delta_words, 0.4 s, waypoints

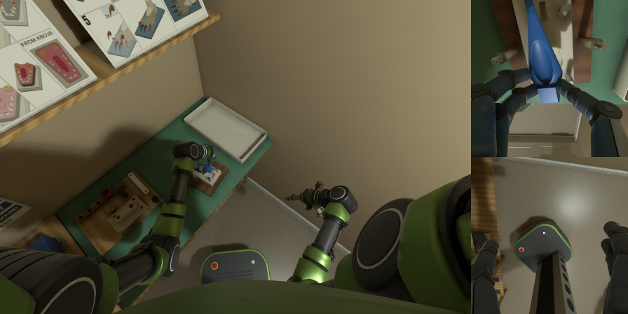R 303 864 254, 3 100 6, 89 0 -46, 126, tips 0 -75 146, 12 74 147, -12 74 147. L -138 839 438, -3 100 2, 69 0 72, 24, tips 0 16 145, 12 -30 146, -12 -20 149. Base. Camera 970, 0 86 51, 100 0 0

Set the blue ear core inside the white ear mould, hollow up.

R left 1 up 1 near 1 L right 6 down 44 tipnear 1 close 15t500490496i500500500m500514495 B500500500
